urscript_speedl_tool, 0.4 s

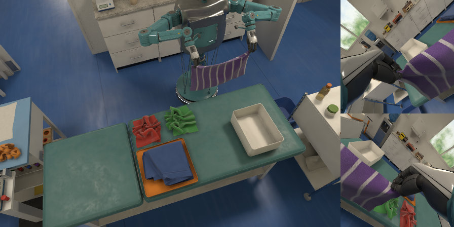R 94 1176 1151, 4 99 -15, 28 -15 -95, 0, tips 14 51 120, 23 47 122, 3 58 125. L 486 1176 1266, 4 99 -15, -28 15 95, 0, tips 15 -44 123, 21 -58 126, 3 -53 124. Base. Camera 2253, -6 84 54, 100 7 0

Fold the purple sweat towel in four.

speedl(in_tool([0.002, -0.004, 0.006, 0.00, 0.00, 0.00]), a=5) # right
rq_move(255) # right
set_thumb([0.000, 0.000, 0.000]) # right
set_index([0.000, 0.000, 0.000]) # right
set_middle([0.000, 0.000, 0.000]) # right
speedl(in_tool([-0.001, 0.003, 0.007, 0.00, 0.00, 0.00]), a=5) # left
rq_move(255) # left
set_thumb([0.000, 0.000, 0.000]) # left
set_index([0.000, 0.000, 0.000]) # left
set_middle([0.000, 0.000, 0.000]) # left
set_base([0.000, 0.000, 0.000])
